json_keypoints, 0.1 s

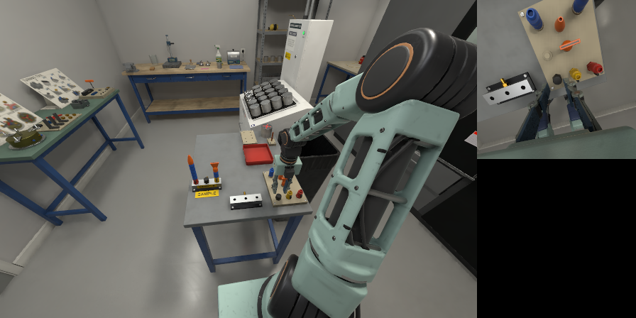R 428 -127 74, -1 0 -100, -10 -99 0, 36. Base. Camera 3 123 663, 74 -10 -67, -14 -99 0
{"arm": {"points": [428.5, -126.5, 194.4, 430.6, -99.2, 74.3, 424.9, -154.8, 74.6]}, "base": [0.0, 0.0, 0.000]}

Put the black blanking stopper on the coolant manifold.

{"arm": {"points": [428.1, -127.4, 181.5, 429.0, -99.7, 61.4, 427.7, -155.6, 61.5]}, "base": [0.1, 0.0, 0.000]}
